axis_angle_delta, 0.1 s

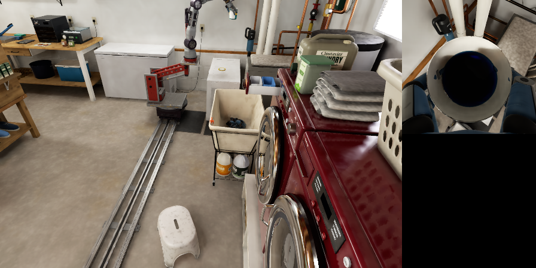R 788 337 1362, 50 34 -80, 56 -83 0, 88, tips 19 -52 147, 18 52 147, -18 51 147, -18 -50 146. Base. Camera 785 -2913 1785, -10 81 -58, 99 12 1

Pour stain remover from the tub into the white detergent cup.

position: 0.0 0.0 0.4; rotation: 0.50 -0.86 -0.12 0.1; gripper: 7.3; thumb: 0.0 3.3 -0.4; index: 0.0 -5.3 -1.3; middle: 0.0 -5.2 -1.3; ring: 0.0 5.2 -1.3
base: 0.0 0.0 0.0
